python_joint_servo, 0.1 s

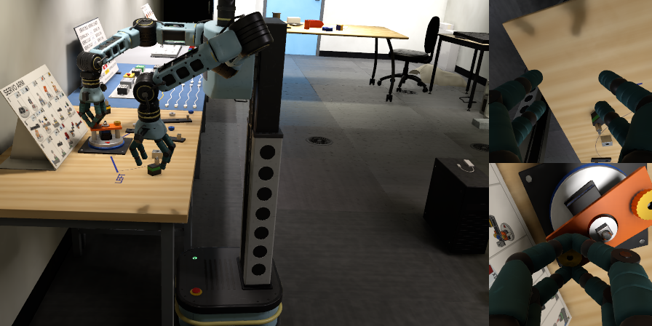R joints 92 12 -107 72 -82 75 80, 522 -25 98, 0 0 -100, -93 36 0, 0, tips 19 -2 129, 19 5 130, -19 5 131, -19 -3 130. L joints 30 120 -55 123 114 -62 163, 280 438 136, -6 -17 -98, 94 -34 0, 54, tips 19 35 131, 19 -35 131, -19 -35 131, -19 35 131. Torso joints 704. Base. Camera 201 1788 674, -13 -92 -37, -99 11 6
right.servo_j([1.613, 0.201, -1.874, 1.253, -1.437, 1.302, 1.395])
right.gripper.move(0.000)
right.move_thumb(0.019, -0.002, 0.129)
right.move_index(0.019, 0.005, 0.130)
right.move_middle(-0.019, 0.005, 0.131)
right.move_ring(-0.019, -0.003, 0.130)
left.servo_j([0.529, 2.103, -0.962, 2.151, 1.992, -1.077, 2.838])
left.gripper.move(0.054)
left.move_thumb(0.019, 0.035, 0.131)
left.move_index(0.019, -0.035, 0.131)
left.move_middle(-0.019, -0.035, 0.131)
left.move_ring(-0.019, 0.035, 0.131)
torso.move(0.704)
base.move(0.000, 0.000, 0.000)

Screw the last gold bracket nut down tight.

right.servo_j([1.624, 0.195, -1.894, 1.247, -1.418, 1.293, 2.072])
right.move_thumb(0.019, 0.021, 0.112)
right.move_index(0.019, -0.030, 0.102)
right.move_middle(-0.019, -0.032, 0.101)
right.move_ring(-0.019, 0.032, 0.101)
left.move_index(0.019, -0.035, 0.132)
left.move_middle(-0.019, -0.035, 0.132)
left.move_ring(-0.019, 0.035, 0.132)
base.move(0.000, 0.000, -0.001)
